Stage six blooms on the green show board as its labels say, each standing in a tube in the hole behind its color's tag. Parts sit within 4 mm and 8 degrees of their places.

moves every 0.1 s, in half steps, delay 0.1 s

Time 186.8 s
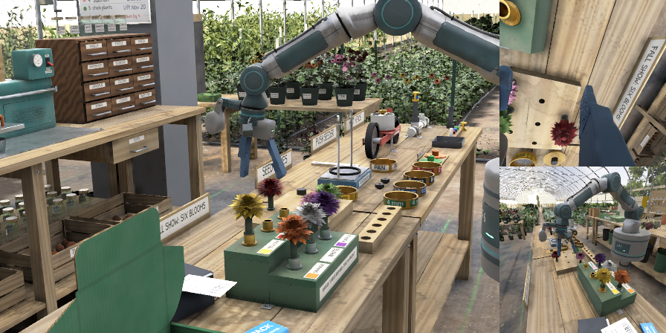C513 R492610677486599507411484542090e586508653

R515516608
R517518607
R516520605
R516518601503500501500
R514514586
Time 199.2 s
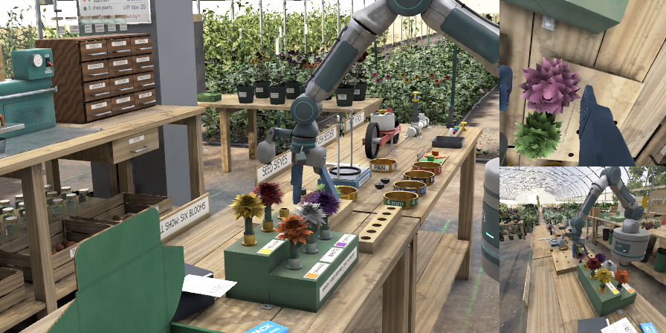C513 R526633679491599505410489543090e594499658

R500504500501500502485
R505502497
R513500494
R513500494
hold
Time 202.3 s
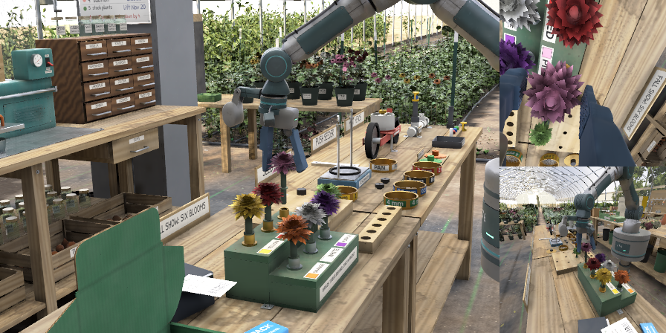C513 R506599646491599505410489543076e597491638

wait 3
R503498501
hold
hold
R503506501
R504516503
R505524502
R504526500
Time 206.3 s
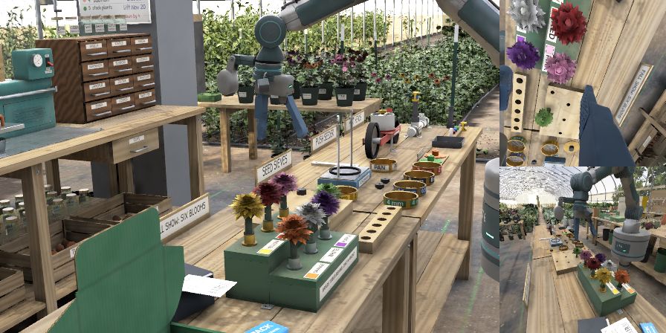C513 R504580647491599505410490543090e600487638

hold
hold
hold
hold
hold
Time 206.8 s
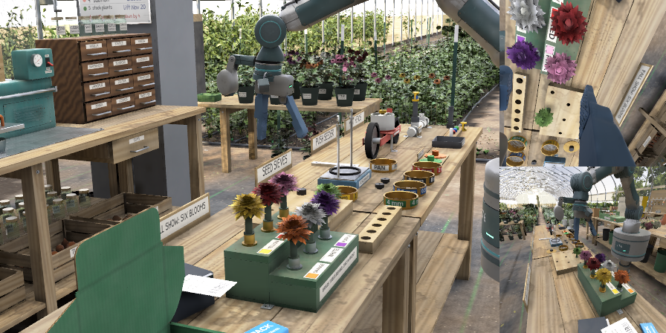C513 R504580647491599505410490543090e600487638

done
